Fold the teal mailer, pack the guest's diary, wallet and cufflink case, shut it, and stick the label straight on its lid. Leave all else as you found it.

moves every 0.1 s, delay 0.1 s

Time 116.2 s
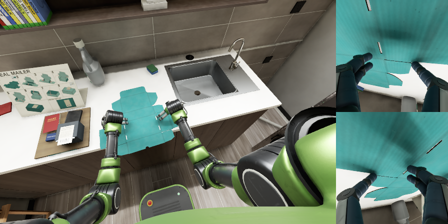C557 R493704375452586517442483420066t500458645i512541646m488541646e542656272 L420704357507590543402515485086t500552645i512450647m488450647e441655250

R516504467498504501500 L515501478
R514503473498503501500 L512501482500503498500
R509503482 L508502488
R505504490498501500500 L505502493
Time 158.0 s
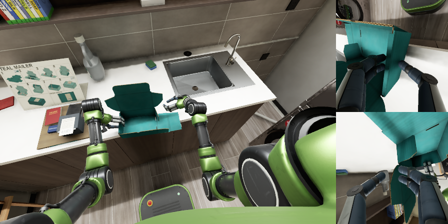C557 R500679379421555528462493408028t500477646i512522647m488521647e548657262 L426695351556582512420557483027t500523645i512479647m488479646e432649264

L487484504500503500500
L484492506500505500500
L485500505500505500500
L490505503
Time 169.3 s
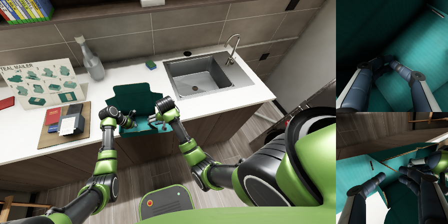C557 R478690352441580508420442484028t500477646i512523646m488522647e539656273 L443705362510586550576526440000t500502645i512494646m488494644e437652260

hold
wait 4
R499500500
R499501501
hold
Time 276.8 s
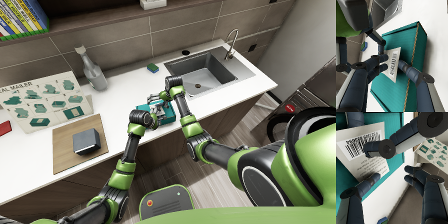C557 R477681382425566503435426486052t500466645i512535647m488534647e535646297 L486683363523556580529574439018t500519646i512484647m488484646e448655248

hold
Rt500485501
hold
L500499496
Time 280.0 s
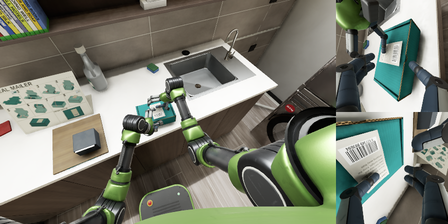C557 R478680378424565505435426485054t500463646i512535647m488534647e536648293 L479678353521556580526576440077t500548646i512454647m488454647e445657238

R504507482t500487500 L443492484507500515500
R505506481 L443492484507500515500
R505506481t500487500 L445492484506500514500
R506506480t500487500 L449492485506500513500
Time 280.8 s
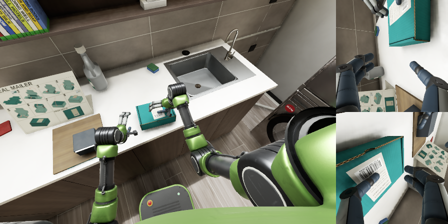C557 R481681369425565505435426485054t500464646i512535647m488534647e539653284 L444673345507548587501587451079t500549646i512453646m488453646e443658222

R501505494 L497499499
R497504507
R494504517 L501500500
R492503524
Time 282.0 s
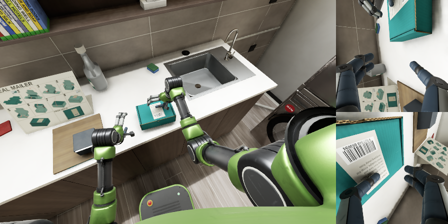C557 R477681381425566504434426486053t500465645i512535647m488534647e535647296 L440672344505547588498588453079t500549646i512453646m488453646e443658222

R497504510
Rt500487502
hold
hold
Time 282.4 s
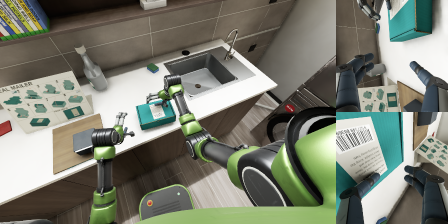C557 R476681384425566504434426486053t500465645i512535647m488534647e534645299 L440672344505547588498588453079t500549646i512453646m488453646e443658221

Rt500486501
R499503501t500482500i500503499m500504500
R499497501t500472498i500511499m500512500
R500488501t500465496i500516500m500516500
R504481500t500464495i500513500
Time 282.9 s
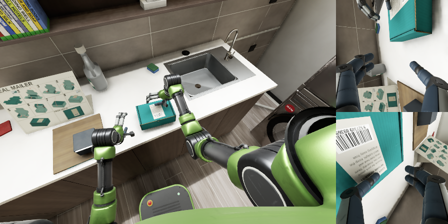C557 R476680384425566504434426486055t500464646i512536647m488536647e534645300 L440672344505547588498588453079t500549646i512453646m488453646e443658222

R510479499t500469494
R527481497t500478495
R543484496t500490497
R555487495t500511503
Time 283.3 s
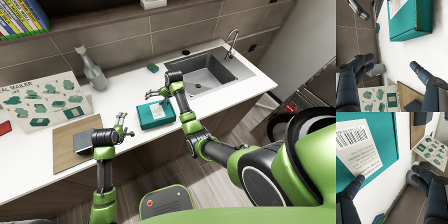C557 R478674384425566504434426486102t500431642i512550647m488550647e535645299 L440672343505547588498588453079t500549646i512453646m488453646e443658221

R558489494t500520504
R559491494t500520504
R559491495
R559491495
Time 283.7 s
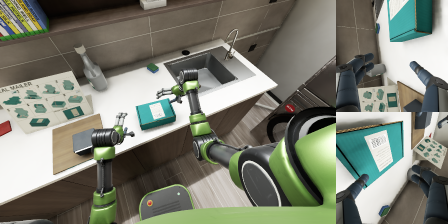C557 R498669382424565504435426486091t500442645i512551647m488550647e542647297 L440672343505547588498588453079t500549646i512453646m488453646e443658220

R556491495
R539493496t500501500
hold
hold
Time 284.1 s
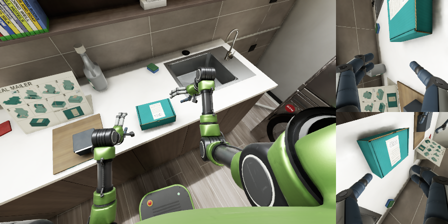C557 R517667380424565504435425486086t500447645i512551647m488550647e548648295 L440672343505547588498588453079t500549646i512453646m488453646e442658220

R500500499
hold
hold
R500499499
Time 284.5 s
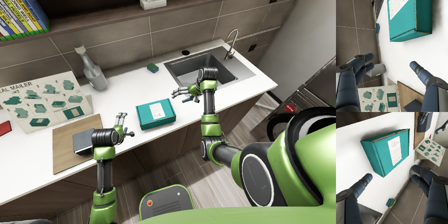C557 R518667380425565504435426486086t500448645i512551647m488550647e549648295 L440672343505547588498588453079t500549646i512453646m488453646e443658220

hold
hold
hold
hold
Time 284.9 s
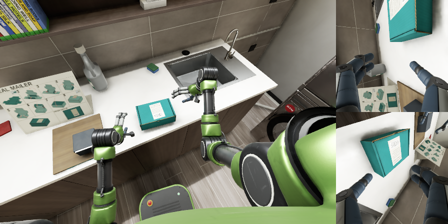C557 R518667380425566504435426486086t500448645i512551647m488550647e549648295 L440672343505547588498588453079t500549646i512453646m488453646e442658220

hold
hold
hold
hold
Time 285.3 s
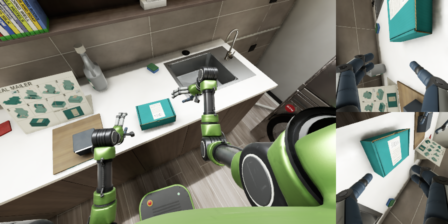C557 R518667380425566504435426486086t500448645i512551647m488550647e549648295 L440672343505547588498588453079t500549646i512453646m488453646e443658220

done
